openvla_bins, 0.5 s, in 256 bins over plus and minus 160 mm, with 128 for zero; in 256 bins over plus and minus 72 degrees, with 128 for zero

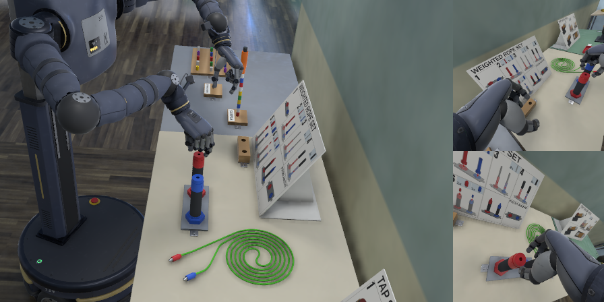R -82 -2 1438, -9 81 58, 89 32 -32, 21, tips 15 22 124, 15 72 125, 7 44 74, -10 40 66, -22 39 60. L -10 -214 1642, -31 94 17, -86 -35 37, 32, tips 14 -14 124, 15 -79 126, 6 -43 74, -10 -40 66, -22 -39 60. Base. Camera 1024, 9 -81 -58

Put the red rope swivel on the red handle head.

117 163 62 127 140 137 51 128 127 128 128 128 128 128 128 128 128 128 128 128 128 129 128 128 128 128 128 128 84 128 128 128 128 128 128 128 128 128 128 128 128 128 128 128 128 128 128
